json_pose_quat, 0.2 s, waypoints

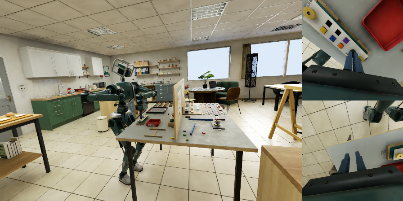R 299 -379 113, 1 0 -100, -18 98 0, 19. L 334 -146 73, 1 0 -100, 69 -73 1, 5. Base. Camera 1080 -1284 492, -47 87 -19, 88 46 -7
{"right": {"position": [0.299, -0.379, 0.113], "rotation": [0.003, -0.090, 0.996, 0.000], "gripper": 0.019}, "left": {"position": [0.334, -0.146, 0.073], "rotation": [0.003, 0.929, 0.370, 0.002], "gripper": 0.005}, "base": [0.000, 0.000, 0.000]}

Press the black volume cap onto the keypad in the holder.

{"right": {"position": [0.301, -0.380, 0.112], "rotation": [0.002, -0.090, 0.996, 0.001]}, "left": {"position": [0.334, -0.146, 0.070], "rotation": [-0.001, 0.929, 0.370, 0.000], "gripper": 0.007}}
